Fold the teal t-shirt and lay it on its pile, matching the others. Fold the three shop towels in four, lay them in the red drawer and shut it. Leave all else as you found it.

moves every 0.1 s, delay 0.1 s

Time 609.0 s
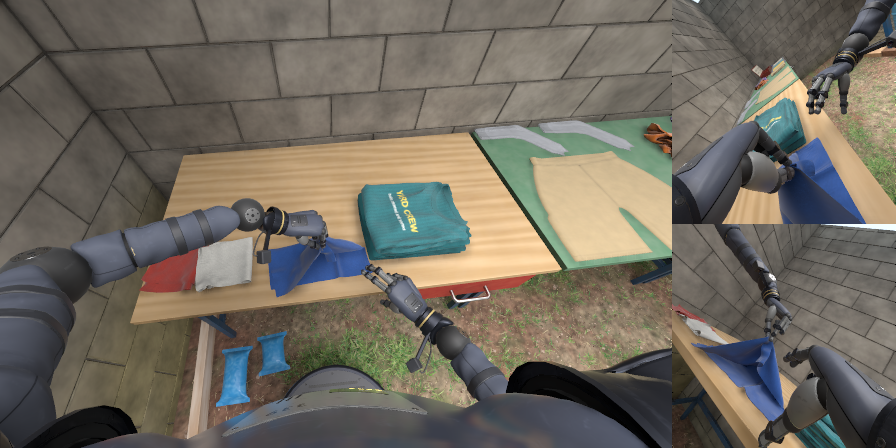C556 R527668314448565556456424548096t515488623i524606624m506606625r490540566l478539559e589621212 L489652337525597506406526479000t514462625i517449626m507455563r490457556l478458551e395588285 E495555

Re511513498 Le495509502
Re511513498 Le495509502
Re511513499 Le495509502
Re511513500 Le496509502
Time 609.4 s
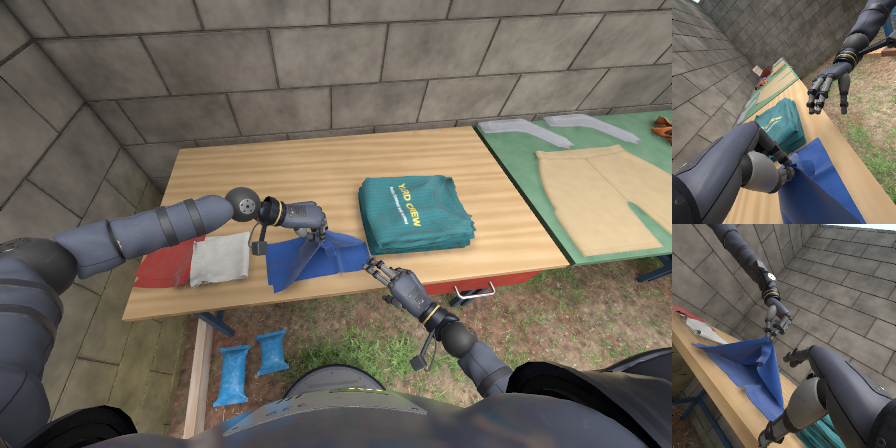C556 R527660314448565556456424547096t515488623i524606624m506606625r490540566l478539559e594618210 L489643337526597506406526479000t514462625i517449626m507455563r490457556l478458551e392583286 E495555

Re511513500 Le496510502
Re511513501 Le496510502
Re511513501 Le497510502
Re512513502 Le497510502
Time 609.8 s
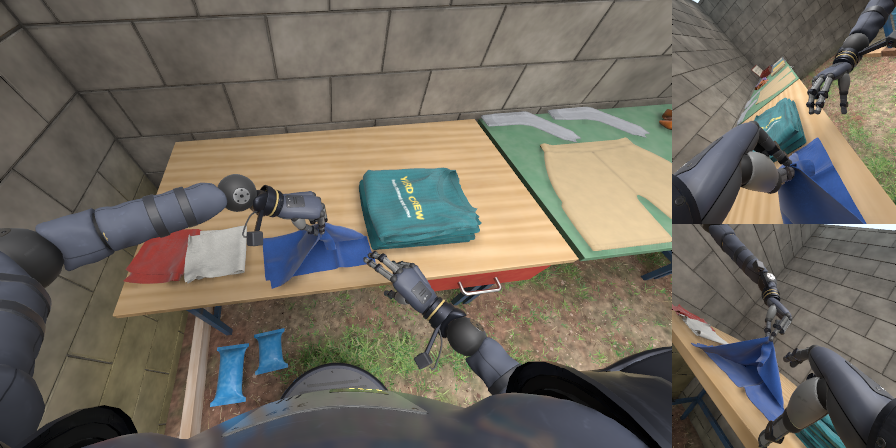C556 R527651314448565556456424547096t515488623i524606624m506606625r490540566l478539559e599614210 L489634337525597506406526479000t514462625i517449626m507455563r490457556l478458551e390579287 E495555

Re512513503 Le497510502
Re512513503 Le497510502
Re512513504 Le498511502
Re512513505 Le498511502
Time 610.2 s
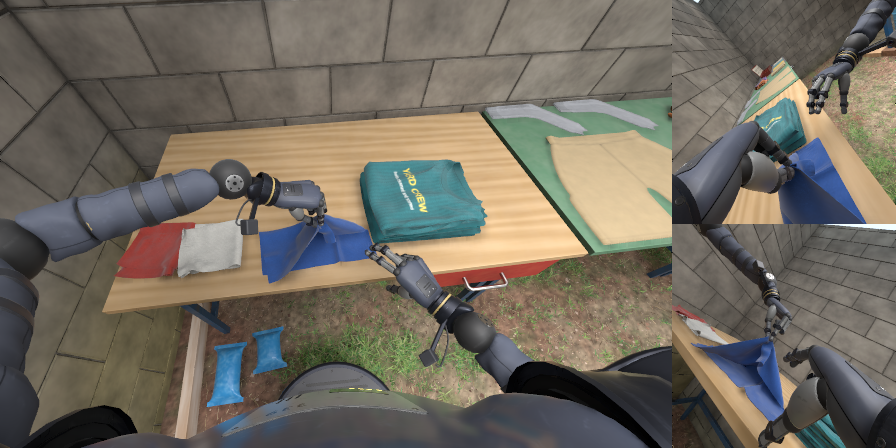C556 R527641314448564556456424547096t515488623i524606624m506606625r490540566l478539559e604611212 L489625337525597506406526479000t514462625i517449626m507455563r490457556l478458551e389574288 E495555

Re512512505 L500500500e498511502
Re512512506 Le498511501
Re512512507 L500500500e498510502
Re510510506 Le499509501
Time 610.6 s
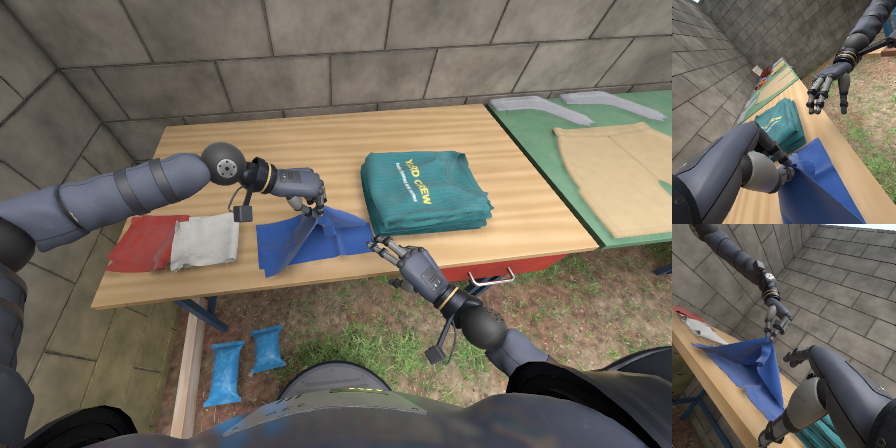C556 R527632314448565556456424547096t515488623i524606624m506606625r490540566l478539559e610607214 L489616337525597506406526479000t514462625i517449626m507455563r490457556l478458551e388570288 E495555

Re507507505 Le499507501
R500501500e506506504 Le500506501
Re505506503 L500501500e500505501
Le500504501
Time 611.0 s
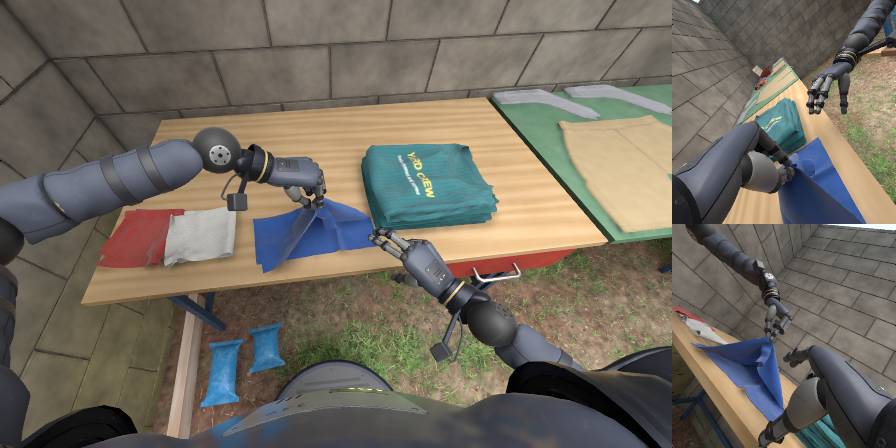C556 R527626314448564556456424547096t515488623i524606624m506606625r490540566l478539559e614604216 L489609337525597506406526479000t514462625i517449626m507455563r490457556l478458551e387566289 E495555

hold
hold
hold
hold
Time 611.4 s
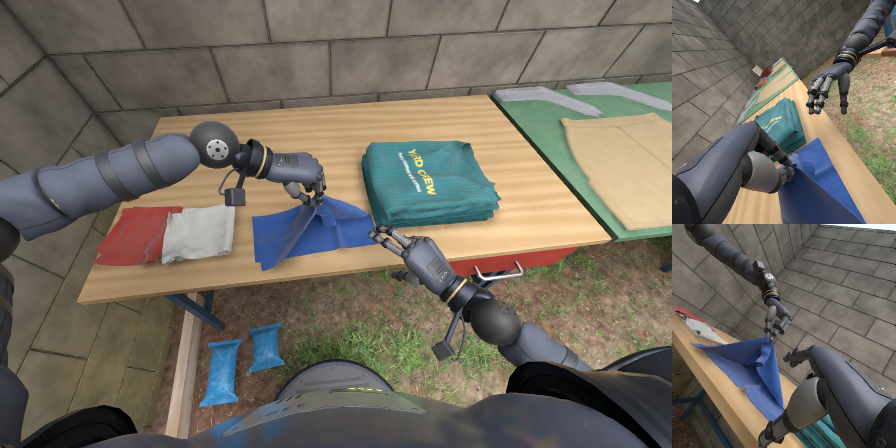C556 R527623314448564556456424547096t515488623i524606624m506606625r490540566l478539559e615603217 L489607337525597505406526479000t514462625i517449626m507455563r490457556l478458551e387565289 E495555

hold
hold
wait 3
Re502501502
hold
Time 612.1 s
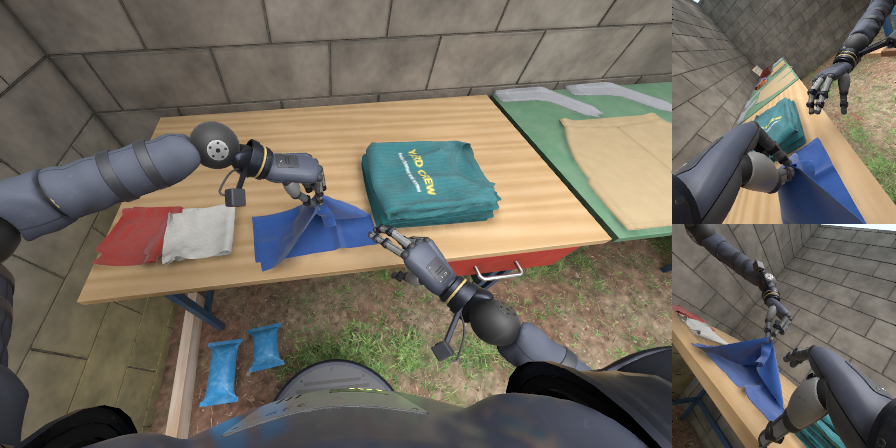C556 R527624314448564556456423547096t515488623i524606624m506606625r490540566l478539559e615603217 L489607337525597506406526479000t514462625i517449626m507455563r490457556l478458551e387565289 E495555

hold
hold
hold
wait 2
Re502499502
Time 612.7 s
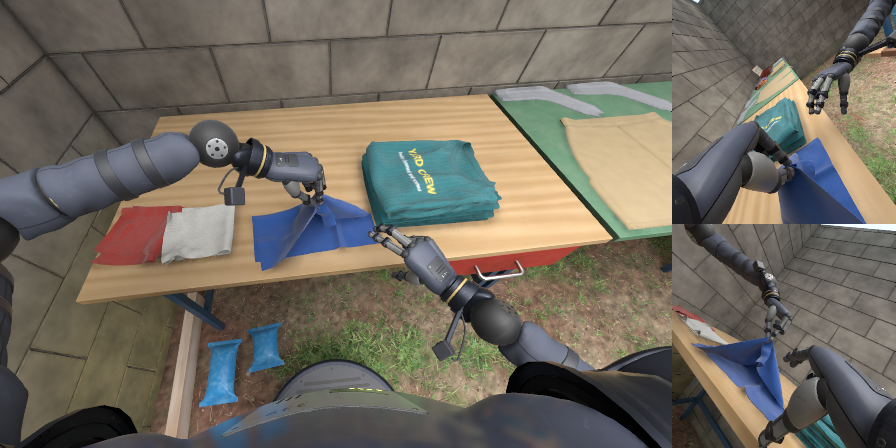C556 R527623314448564556456424547096t515488623i524606624m506606625r490540566l478539559e616602217 L489606337525597506406526479000t514462625i517449626m507455563r490457556l478458551e387565289 E495555

Re502499502
Re502499502
Re502498503
Re503498503
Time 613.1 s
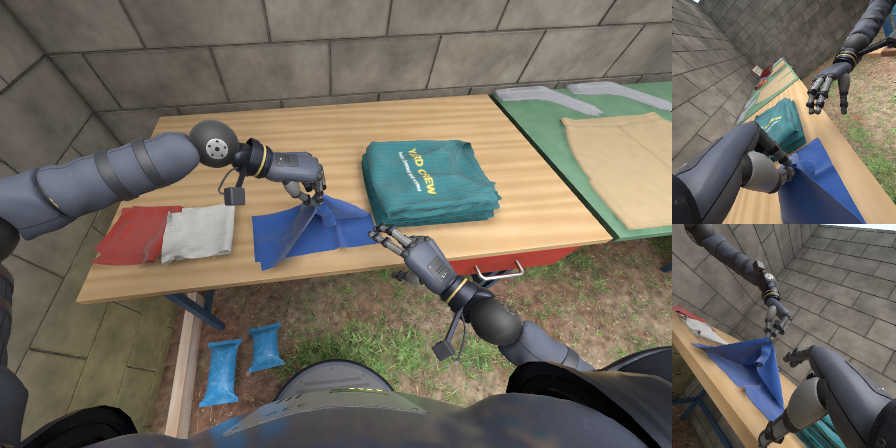C556 R527623314448564556456424547096t515488623i524606624m506606625r490540566l478539559e616602218 L489607337525597506406526479000t514462625i517449626m507455563r490457556l478458551e387565289 E495555

Re504497504
Re505496505
R499500499501501501500t500506502i500489502m500494500e495503495 L500500499
R497501496503503502500t500512502i500484502m500488500e510492509 L500500497
R495503492505504503500t500515501i500486501m500488500e514488513 L500500495
R495506490509509505500t500511500i500490500m500488500e514490513 L500499494
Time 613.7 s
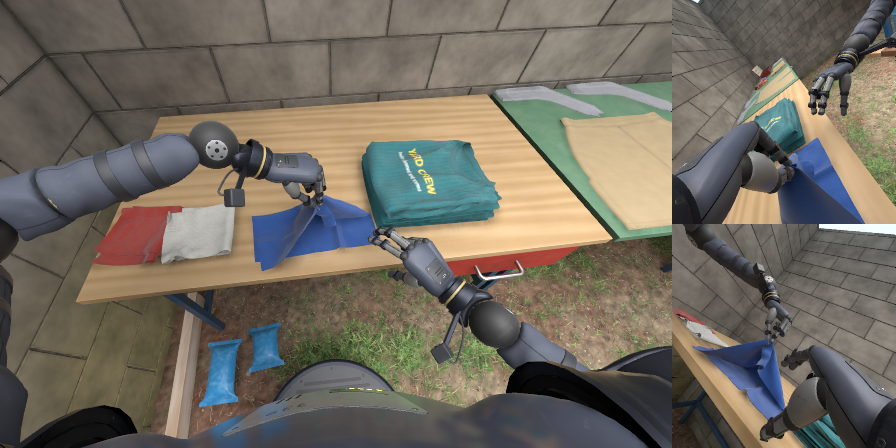C556 R525623312446562556457422545084t515496625i524593626m506597625r490540566l478539559e615603217 L489607336525597506406526479000t514462625i517449626m507455563r490457556l478458551e387565289 E495555

R496510489511515507500t500508499i500491499m500488500e507496508 L501499493
R499514489512520507500t500511500i500490500m500488500 L501499493
R500518489512522506500t500512500i500489500m501488500 L500499493
R495514488511516505500t500511500i500488500m501488500 L500499493
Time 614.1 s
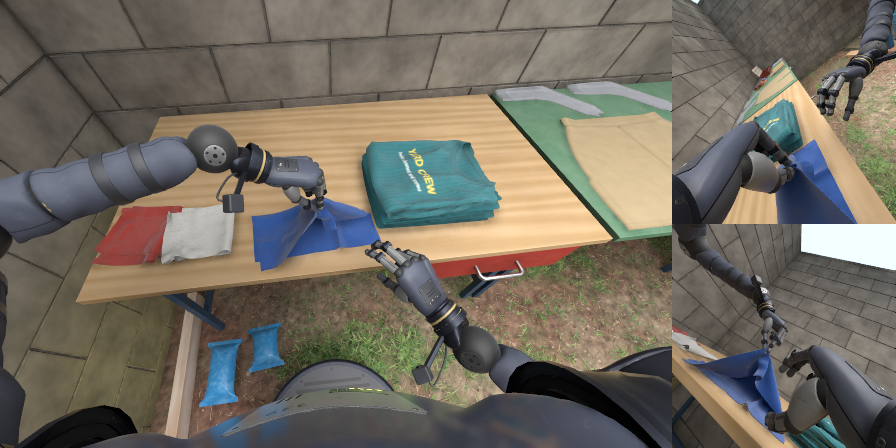C556 R522624307448548571471412538057t515510625i524581626m506582625r490540566l478539559e617602218 L489606333525597506406526479000t514462625i517449626m507455563r490457556l478458551e386564288 E495555

R490505489511509506500t500510500i500494500m500489500 L500499493
R490504491510507507500t500509500i500494500m500494500 L501499493500501500500
R490505493510507507500t500501500i500497500m500498500 L501500493
R489505495510508506500t501509498i499492499m500494498r500500498l501500499 L501500493
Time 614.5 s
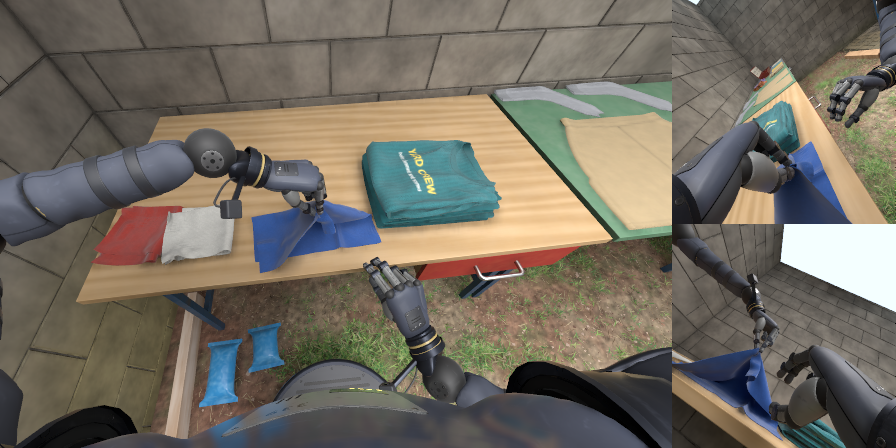C556 R519626303457530585485405526034t515522625i524571626m506571626r490540566l478539559e608609215 L490606330525597505406526480000t514462625i517449626m507455563r490457556l478458551e385564287 E495555

R489505496510508506500t500501500i500499500m500499500r500499500l501500500 L500500493
R489505497511507505500t501509498i500496499m500496499r500500499l500500499 L500499494
R489506498512507503500t500498501i500503500m500502501r500500501l500500501 L501499494
R489506499512508503500 L501500494
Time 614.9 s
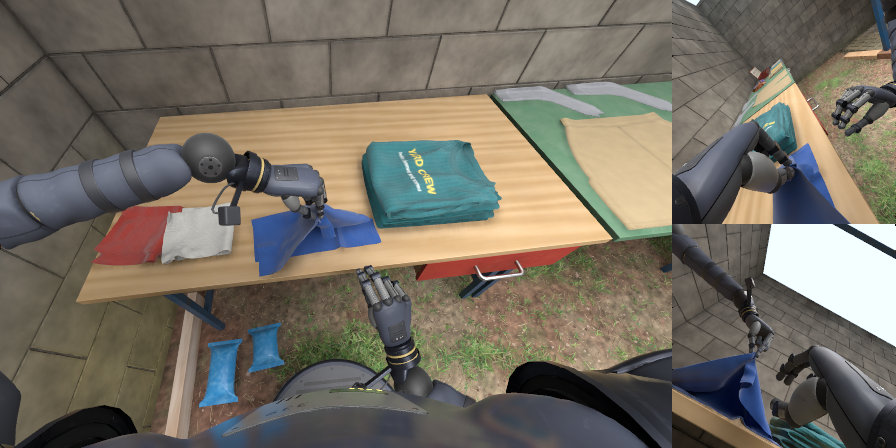C556 R514628302466512593495401511024t516528623i524566625m506567625r490540565l479539559e597618214 L490606327526597505406526480000t514462625i517449626m507455563r490457556l478458551e384564286 E495555

R489505500512507503500 L500500494
R488505500511507502500 L500500494
R488506500511507502500 L501500494
R488506500512507502500 L501500494
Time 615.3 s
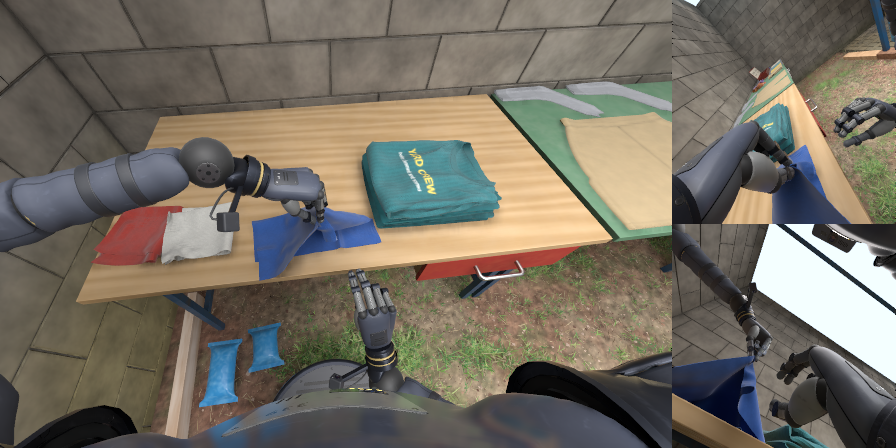C556 R509629302476493597499400493030t515524625i523569625m506569625r490540566l479539560e584625217 L490606325525597506406526480000t514462625i517449626m507455563r490457556l478458551e383564285 E495555

R488506500512508502500 L500500494
R488506500512508503500 L500500494
R488505500511507503500 L500500495
R489504501510506502500 L501500496
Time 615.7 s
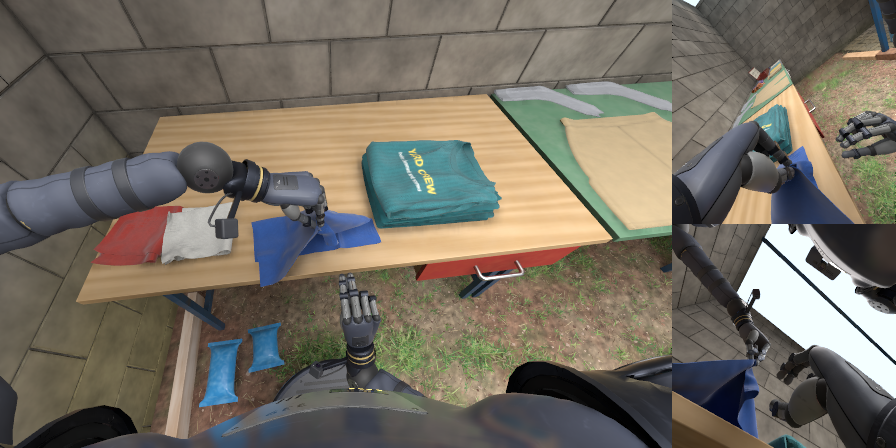C556 R505631302488474596502403474030t515524625i523569625m506569625r490540566l479539560e570630222 L490606322525597505406526480000t514462625i517449626m507455563r490457556l478458551e383564284 E495555

R492504501508505502500 L501500496
R494503500506504501500
R496502500504503500500 L500499498
hold
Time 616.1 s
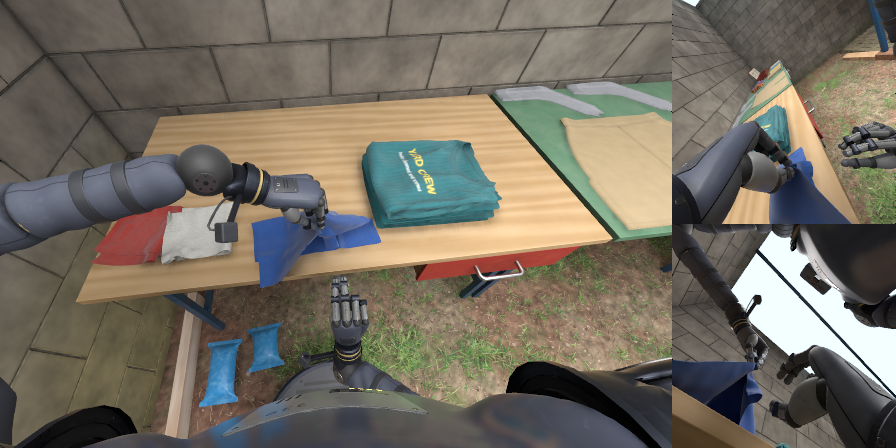C556 R501633301496463593502407463030t515524625i523569625m506569625r490540566l479539560e560632227 L491606321525597505406526480000t514462625i517449626m507455563r490457556l478458551e382564284 E495555

hold
hold
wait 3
R497499501501502499500 L500500499
R495498503502505498500 L501499498
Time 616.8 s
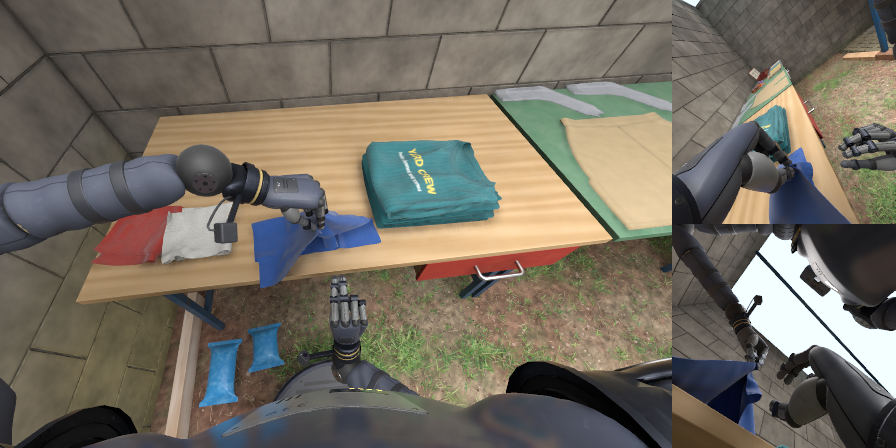C556 R501633302496463593501407463030t515524625i523569625m506569625r490540566l479539560e559632228 L491606321525597505406526480000t514462625i517449626m507455563r490457556l478458551e382564284 E495555

R492496504503508496500 L501498496
R490495505504510494500 L500497495
R490494507504511493500 L500497495
R491494508504511493500 L501497496
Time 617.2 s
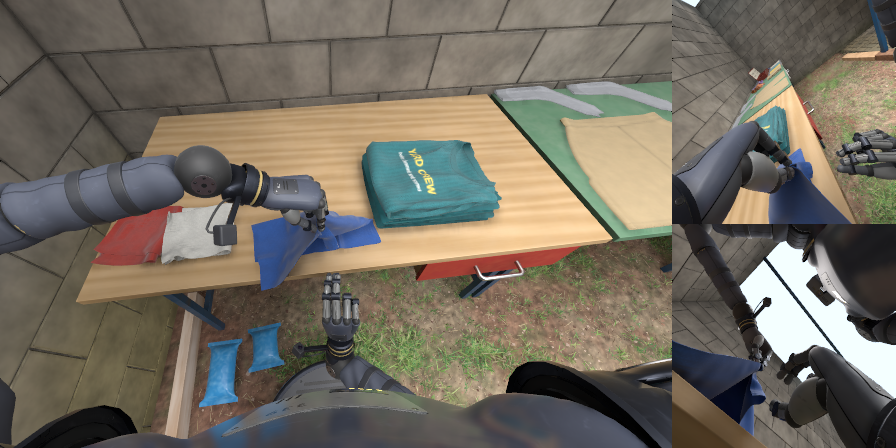C556 R498631303504459591491409459030t515524625i523569625m506569625r490540566l479539560e554633230 L491605319525597505406526480000t514462625i517449626m507455563r490457556l478458551e382563284 E495555

R493495508504510494500e493501509 L501498496
R496495508503510494500e498501512
R498494509502507496500e502501512 L500499498
R499494509501503498500e503501510
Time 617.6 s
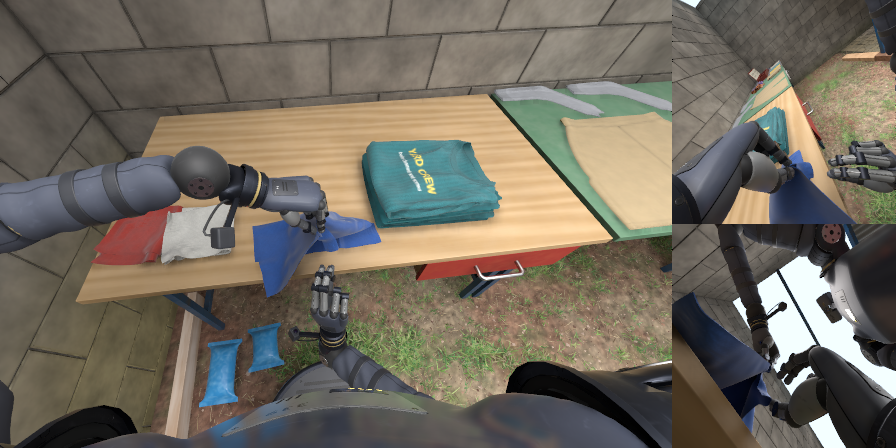C556 R496628307515452587476413457030t515524625i523569625m506569625r490540566l479539560e551633234 L491604318525597505406526480000t514462625i517449626m507455563r490457556l478458551e382563283 E495555

R500494509501501499500e503501508
R501494509 L501499499
R502493511
R502493512
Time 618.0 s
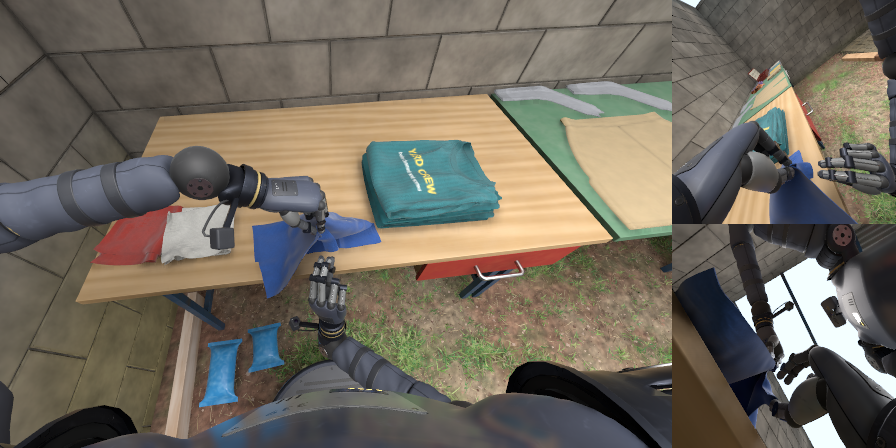C556 R495625311516451586473414456030t515524625i523569625m506569625r490540566l479539560e552633238 L491604317525597505406526480000t514462625i517449626m507455563r490457556l478458551e381563283 E495555

R503494511 L500500499
R503495509
R503496507
R503497505
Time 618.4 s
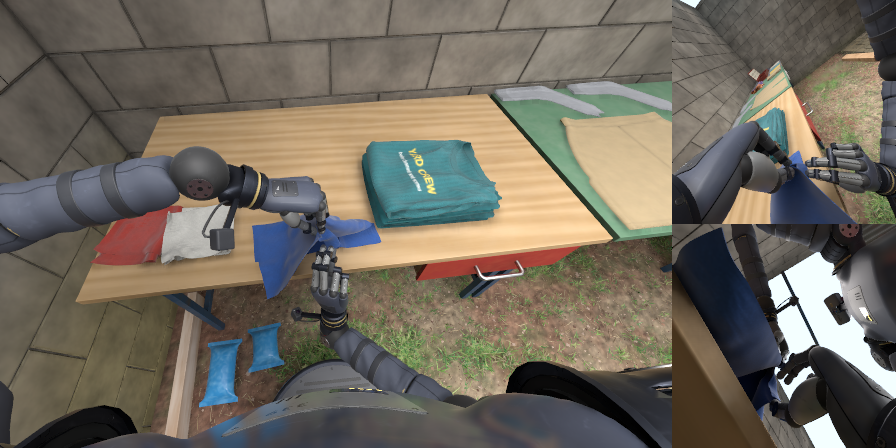C556 R497623315516451586473414456030t515524625i523569625m506569625r490540566l479539560e553633240 L491603317525597505406526480000t514462625i517449626m507455563r490457556l478458551e381563283 E495555

R501499503
R500500501
hold
hold
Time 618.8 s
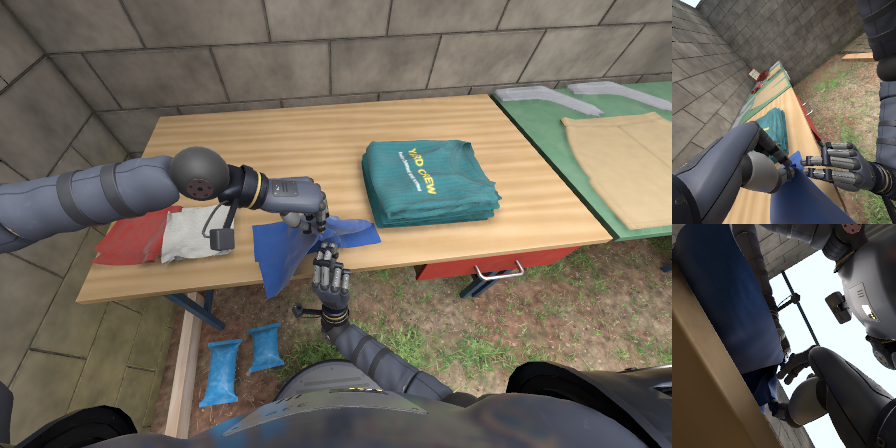C556 R497622317516451586473414456030t515524625i523569625m506569625r490540566l479539560e553633240 L491604317525597505406526480000t514462625i517449626m507455563r490457556l478458551e381563283 E495555

R501501500
R501503502
R501503504
R501501504
R501500504
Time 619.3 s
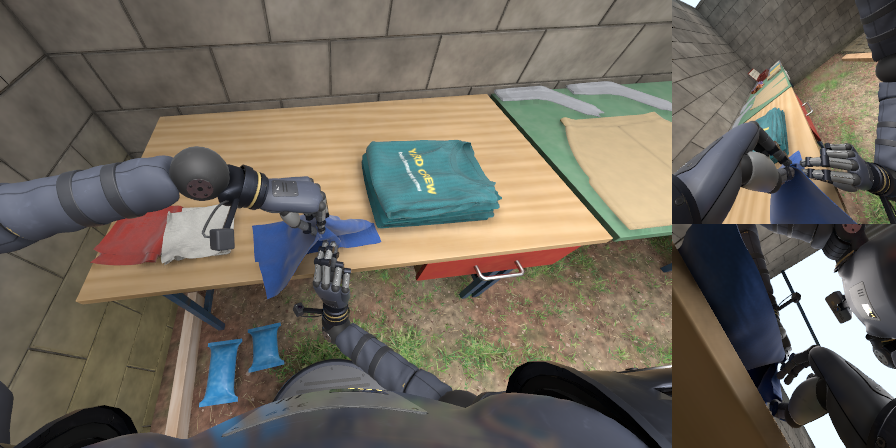C556 R498623318516451586473414456030t515524625i523569625m506569625r490540566l479539560e553633241 L491604317525597505406526480000t514462625i517449626m507455563r490457556l478458551e381563283 E495555

R501499505
R501497505
R501496504
R500496503
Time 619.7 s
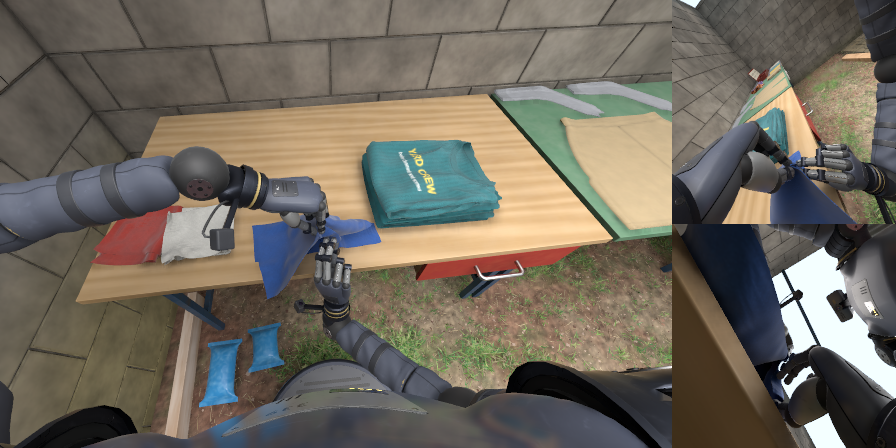C556 R498622320516451586473414456030t515524625i523569625m506569625r490540566l479539560e553633242 L491604317525597505406526480000t514462625i517449626m507455563r490457556l478458551e381563283 E495555

R500497502
hold
hold
hold
R500499500t500507500i500496500m500495500
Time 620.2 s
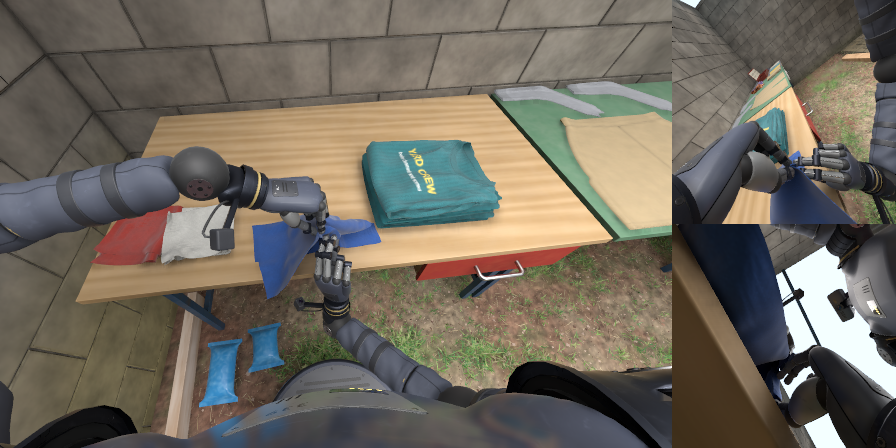C556 R498621321516451586473414456030t515524625i523569625m506569625r490540566l479539560e553633243 L491604317525597505406526480000t514462625i517449626m507455563r490457556l478458551e381563283 E495555

hold
R500499499t500506500i500496500m500494500
R500499499t500506500i500496500m500494500
Rt500505500i500496500m500494500
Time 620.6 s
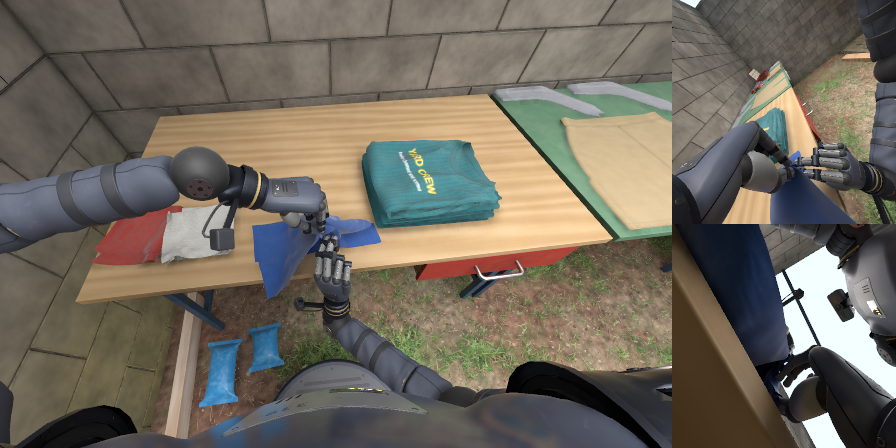C556 R498621321516451586473414456018t515531625i523565625m506563626r490540566l479539560e553633243 L491604317525597505406526480000t514462625i517449626m507455563r490457556l478458551e381563283 E495555

R499499500t500505500i500496500m500494500
Rt500505499i500496500m500494499
Rt500505499i500496500m500494499
Rt500505500i500495500m500495500
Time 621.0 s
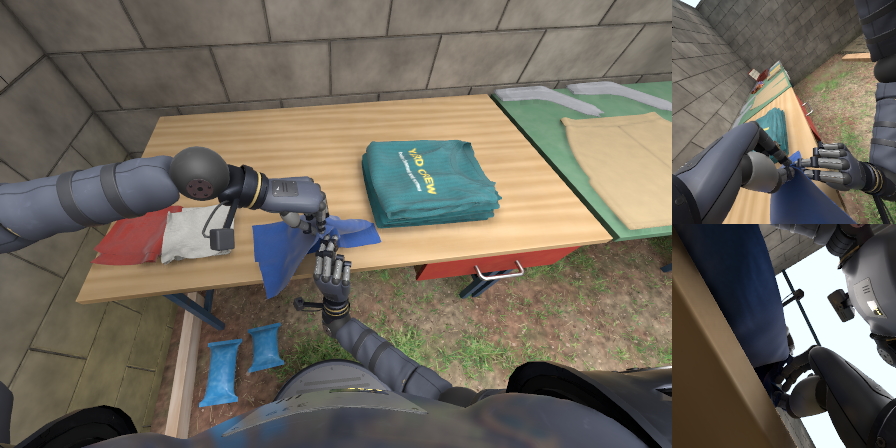C556 R498621321516451586473414456006t515537624i523560625m506555625r490540566l479539560e553633242 L491604317525597505406526480000t514462625i517449626m507455563r490457556l478458551e381563283 E495555

Ri500495500m500496500
Rt499504500i500495500m500495500
Rt500506500i500495500m500494500
Rt500507499i500494499
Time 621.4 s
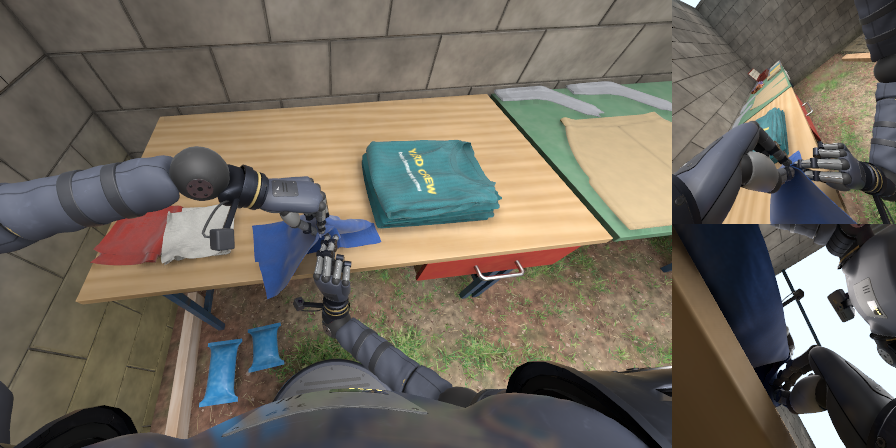C556 R498621321516451586473414456000t515539625i524555626m507552626r490540566l479539560e553633242 L491604317525597505406526480000t514462625i517449626m507455563r490457556l478458551e381563283 E495555

Rt500503499i500493499
Rm499496497
Rt501517494i498493497m498490494r500500499l500500499
Rt502530488i496489495m498485492r500500497l500500497
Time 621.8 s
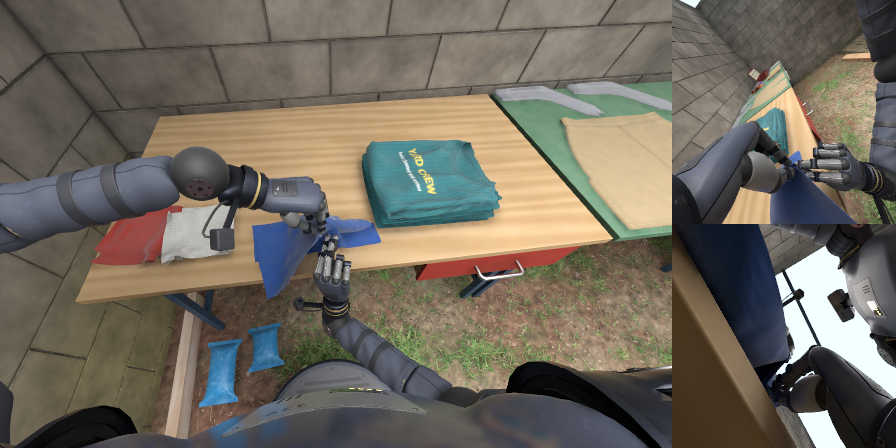C556 R498621321516451586473414456000t515537626i525550626m507550627r490540566l479539560e553633242 L491604317525597505406526480000t514462625i517449626m507455563r490457556l478458551e381563283 E495555

Rt504539482i495486493m497481489l501500497
Ri496486493r500500497
Ri495487493r500500497l501501498
Rt503537482i496486493l501500498
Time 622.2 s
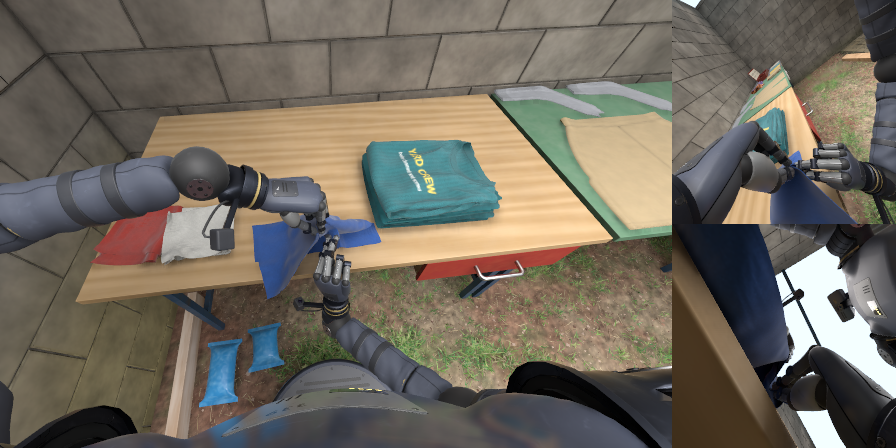C556 R498621321516451586473414456000t516541625i522548625m507548626r490540563l479539557e553633242 L491604317525597505406526480000t514462625i517449626m507455563r490457556l478458551e381563283 E495555

Rr500500497l500500498
Rt503537482i495487493r500500497l500500498
Ri497485492l500500498
Rr500501497l500501498
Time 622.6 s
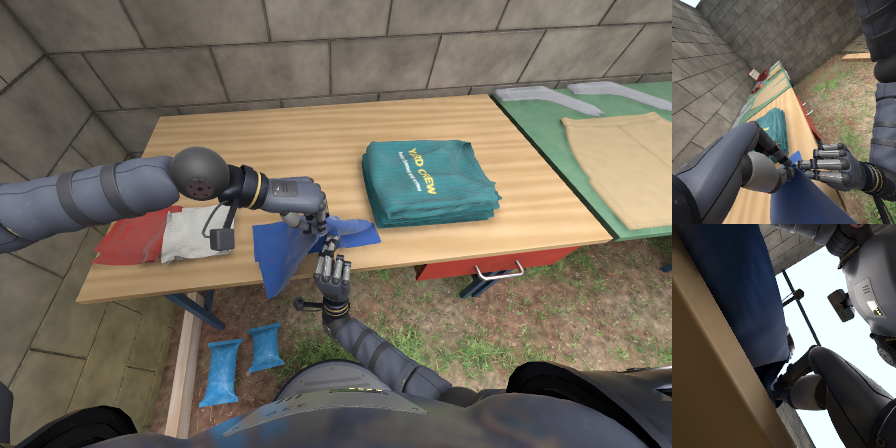C556 R498621321516451586473414456000t516542625i522550625m507548626r490540559l479540554e553633242 L491604317525597505406526480000t514462625i517449626m507455563r490457556l478458551e381563283 E495555

Rl500501498
Ri495485493m497483489
Rr500501499l500501499
hold
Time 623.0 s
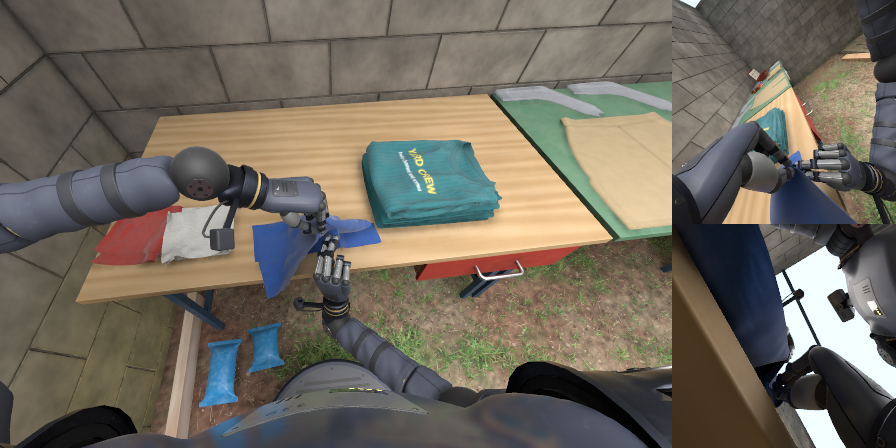C556 R498621321516451586473414456000t515542625i522550625m506548626r490541557l478541552e553633242 L491604317525597505406526480000t514462625i517449626m507455563r490457556l478458551e381563283 E495555

Ri499484492r499502499
hold
hold
hold
hold
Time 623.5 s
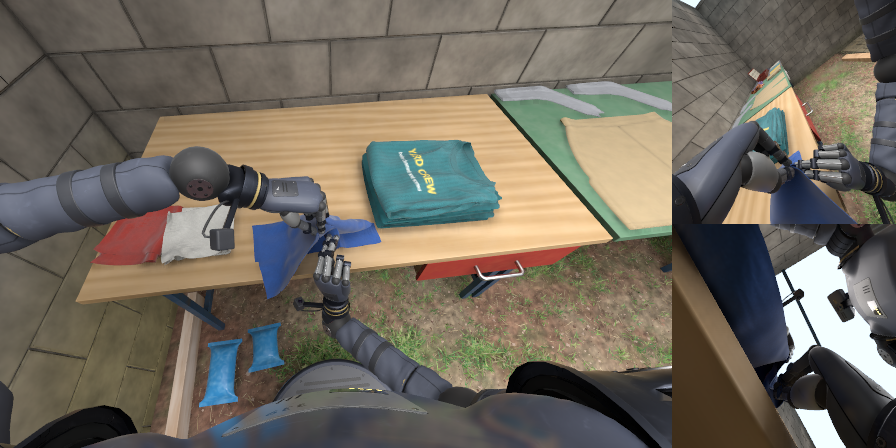C556 R498621321516451586473414456000t516542626i521551625m506548626r490543556l478542551e553633242 L491604317525597505406526480000t514462625i517449626m507455563r490457556l478458551e381563283 E495555

R502500500498498501500 L500501501
R505500500496495502500 L500503501
R507500500493491503500 L501505501
R508500500491489504500 L502506501
R509499500491489505500 L502506501
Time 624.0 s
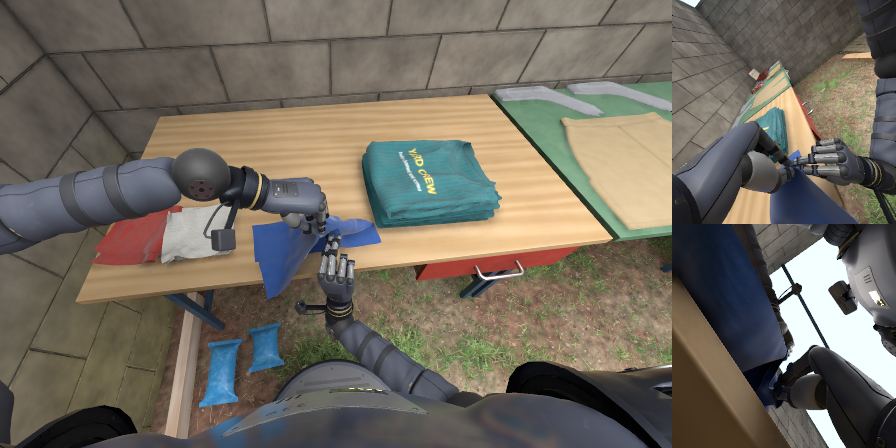C556 R499621321511457590478411460000t516542626i521551625m506548626r490543556l478542551e557633240 L491605317525597505406526480000t514462625i517449626m507455563r490457556l478458551e382563283 E495555

R509499501491489505500 L501506501
R508499501491488505500 L501506501
R508500501490488504500 L501506501
R509500502490489504500 L501507502
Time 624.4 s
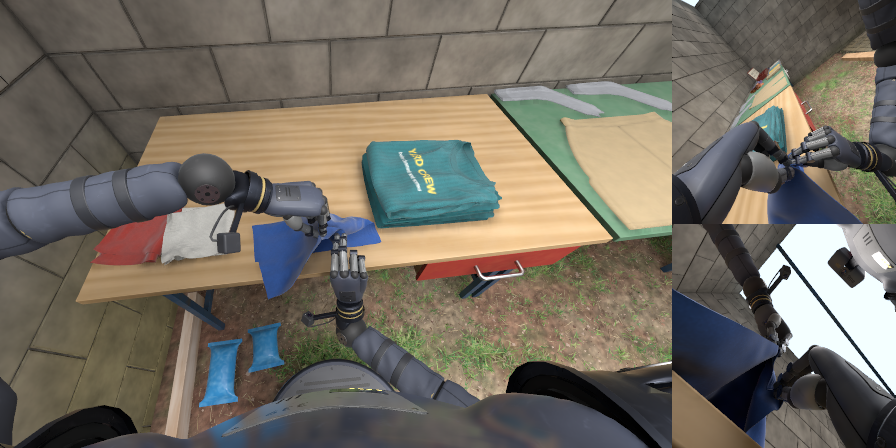C556 R502621322497470595491405470000t516542626i522551625m506548626r490543556l478542551e565633236 L492608318525597505406526480000t514462625i517449626m507455563r490457556l478458551e382565284 E495555

R509500501491489505500 L500507502
R508500501491489504500e524494499 L500506501
R507500502490489501500e526493500 L501506501500500501500
R507499502490489498500 L501506501
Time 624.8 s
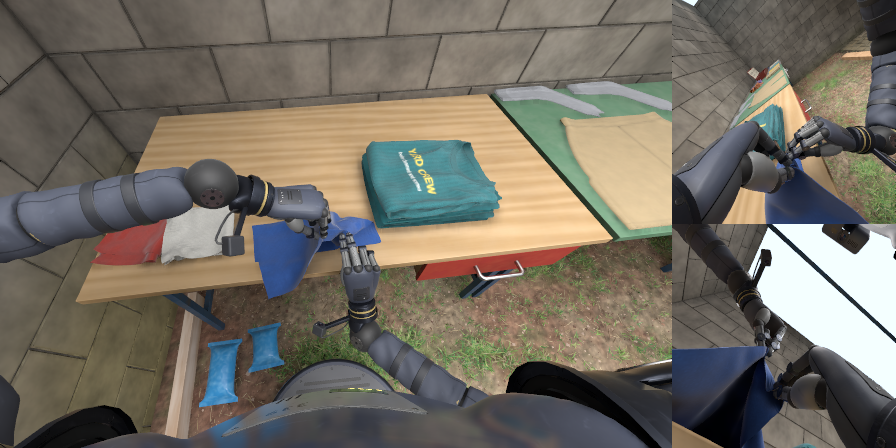C556 R505622322482484597501401484000t516542625i522551625m506548626r490543556l478542551e575631234 L492611319525597505406526480000t514462625i517449626m507455563r490457556l478458551e383566284 E495555

R508499502491489497500 L501507501500500501500
R507500502491489496500 L501506501500500501500
R506500502490489495500 L501506502500500502500e503498504
R506499502490489495500 L501506502e503498504
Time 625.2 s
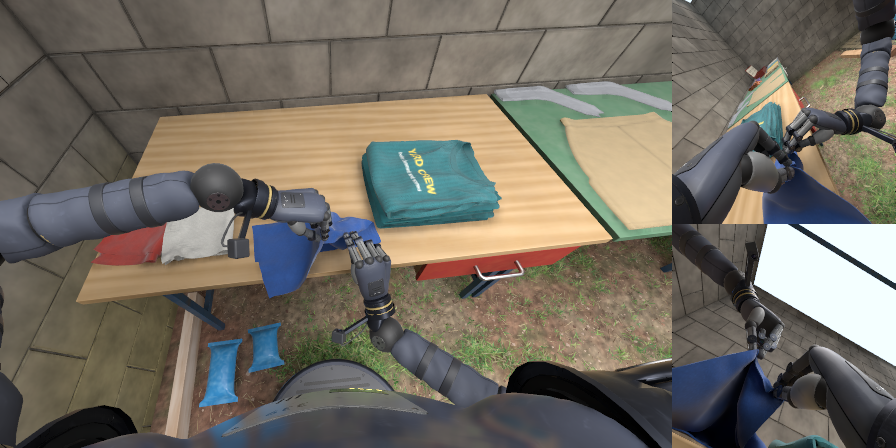C556 R508622323465500594498400499000t516542625i522551625m506548626r490543556l478542551e587627233 L492614319524597505405524480000t514462625i517449626m507455563r490457556l478458551e384567285 E495555

R507499502490489495500 L501506502500500501500
R506499502490489496500 L501506501500500501500
R505499502491489496500 L501506501500500501500
R505499502492490496500 L500506501500500501500
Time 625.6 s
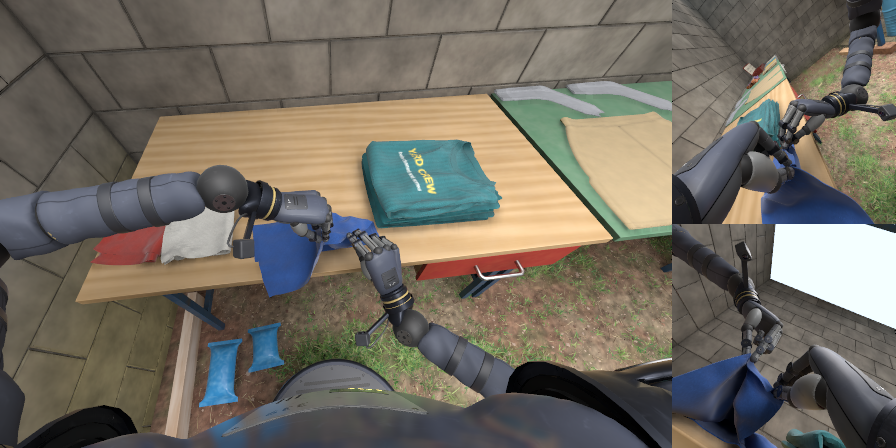C556 R510622324451517585490401513000t516542625i522551625m506548626r490543556l478542551e599621235 L493616320522597505405522480000t514462625i517449626m507455563r490457556l478458551e385567286 E495555

R504500502492491496500 L500505501500500501500
R503500502494493497500 L501503501
R502500501496496498500 L501502500
R501500500498498499500 L500501500
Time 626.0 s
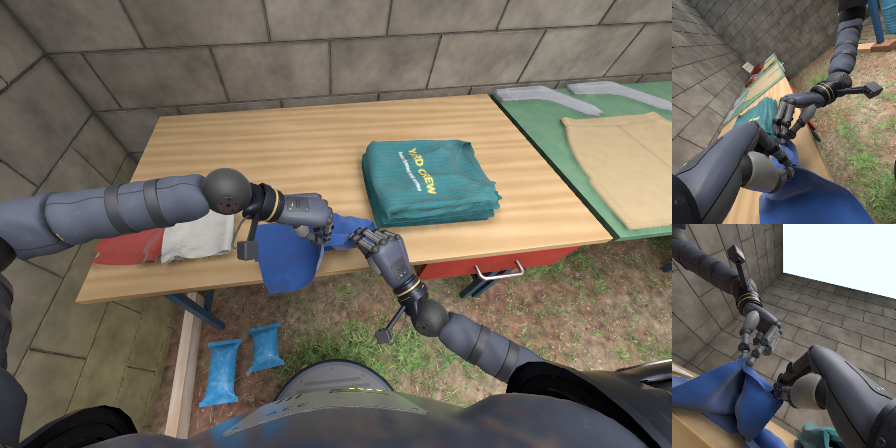C556 R511623324441529575482404523000t516542625i522551625m506548626r490543556l478542551e608615239 L493618320521598505404521480000t514462625i517449626m507455563r490457556l478458551e386568287 E495555

hold
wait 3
Lt505468485i507532483
Lt503482492i503517492m500501504r500502502l501501502
L499499500t502501498i500495499m500500507r500502507l501502505
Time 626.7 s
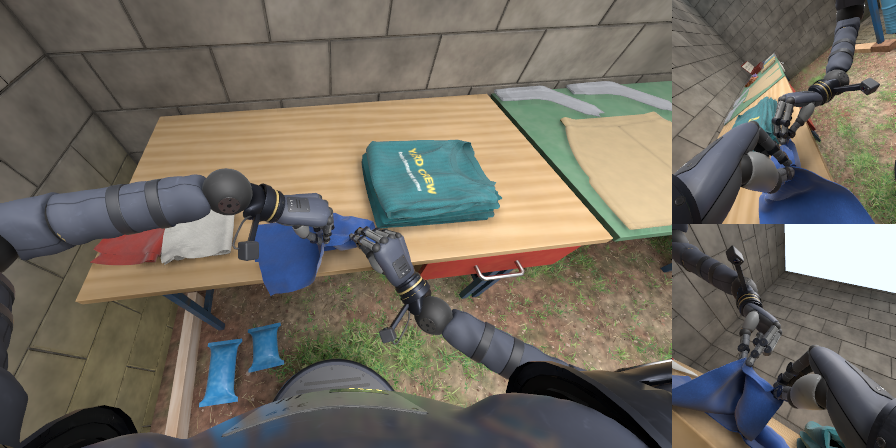C556 R511623324440531574481405524000t516542625i522551625m506548626r490543556l478542551e609614239 L493619320521598505404521480000t514462625i517449626m507455563r490457556l478458551e386568287 E495555

L499498500t501511500i498482501m500501510r500502506
Lt500513500i497483499l500501503
Li498487500r500500502l500500502
L500499500t500504500i500497499r500500502l500500502
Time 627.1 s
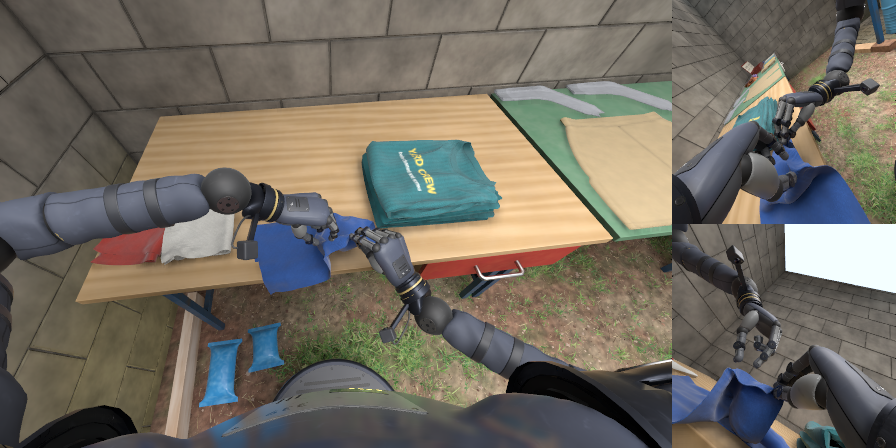C556 R511623324440531574481405524000t516542625i522551625m506548626r490543556l478542551e609614239 L493618320521598505404521480012t515472624i515433625m507457573r490459562l479460556e386568286 E495555

Lr500500502
Lt500499500i500501500m500500501r500500502l500500502
hold
Lr500500501
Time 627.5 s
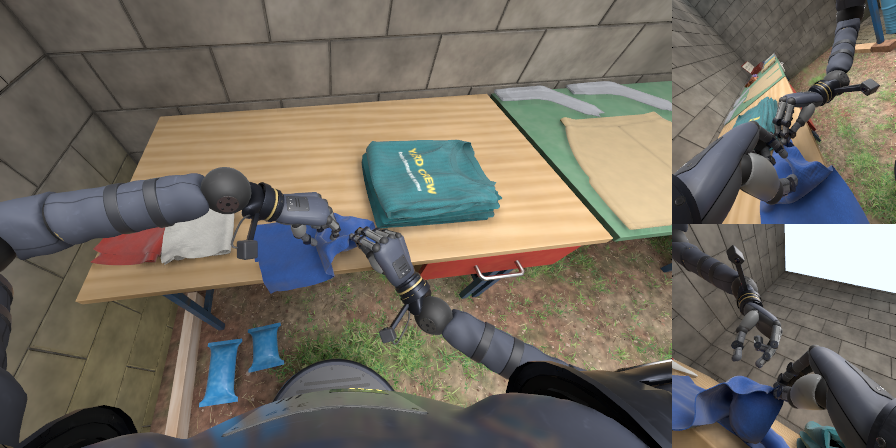C556 R511623324440531574481405524000t516542625i522551625m506548626r490543556l478542551e609614239 L493618320521598505404521480015t515474624i515432625m507457574r490459565l478461559e386568286 E495555

L499497499t500509500i500492500r500501501
L496488498t500517500i500484500
L491482496500499500500
L484484494501499497500t500509500
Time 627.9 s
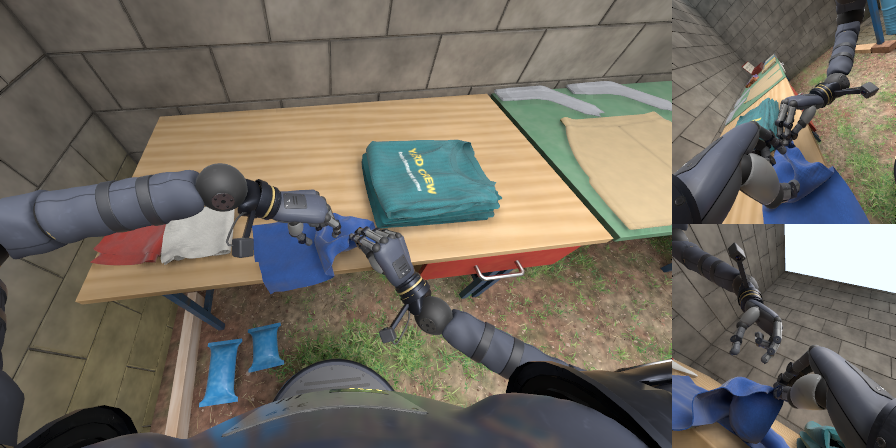C556 R511623324440531574481405524000t516542625i522551625m506548626r490543556l478542551e609614239 L491614320521598505404521480031t515485624i515421625m507457575r490460566l478460559e385567286 E495555

L477491491501498493500
L470501488502497490500
L465509486503496488500
L463514484504496487500
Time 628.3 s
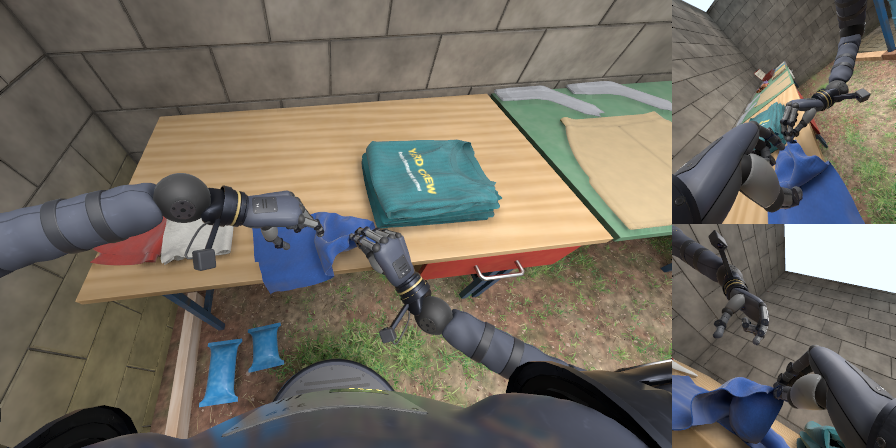C556 R511623324440531574481405524000t516542625i522551625m506548626r490543556l478542551e609614239 L481612316531595509408533477039t515491624i515416625m507457575r490460566l478460559e375566274 E495555

L463516484504496486500
L465516484503496487500
L467515486503496488500
L471514486505496489500
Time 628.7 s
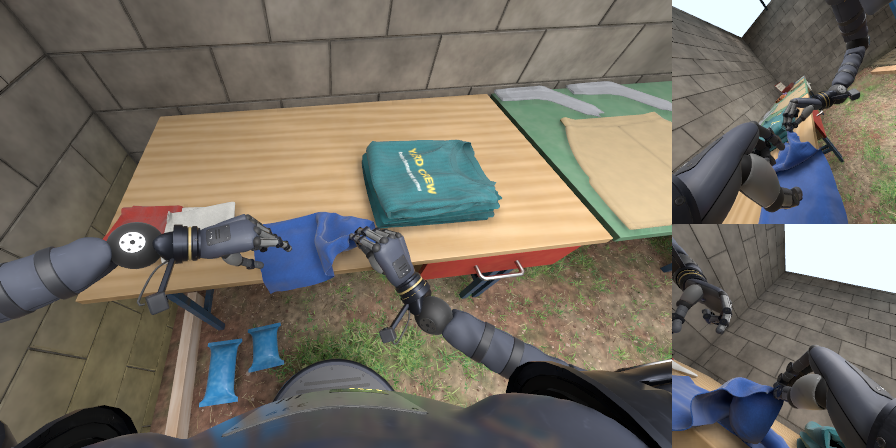C556 R511623324440531574481405524000t516542625i522551625m506548626r490543556l478542551e609614239 L466618309549586516419551473039t515491624i515416625m507457575r490460566l478460559e365570249 E495555

L475514487505495489500
L481511489504495491500
L487508492503495494500
L490506494503496495500
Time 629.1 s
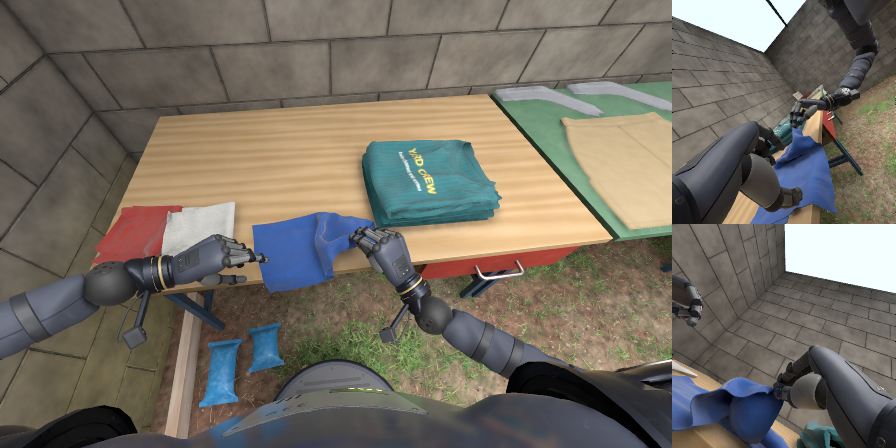C556 R511623324440531574481405524000t516542625i522551625m506548626r490543556l478542551e609614239 L456623304559577526429564471039t515491624i515416625m507457575r490460566l478460559e363571233 E495555

L490506494503497495500e506518473
L488506494502496496500e507516473
L485508492503495494500e511520467
L481511489505493491500e516524460
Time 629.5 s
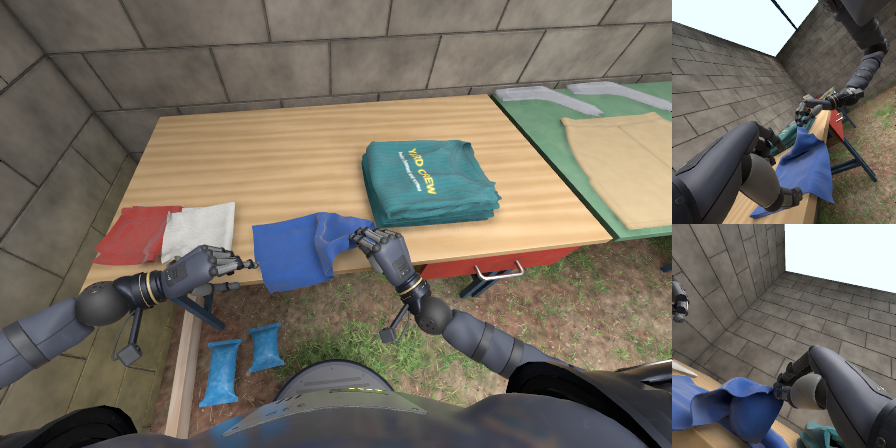C556 R511623324440531574481405524000t516542625i522551625m506548626r490543556l478542551e609614239 L451625302563571533436571470039t515491624i515416625m507457575r490460566l478460559e366577222 E495555

L479514487505492490500e522527457
L481515486505491489500e528530458
L486516485506491489500e533532461
L492516485507491489500e539533464
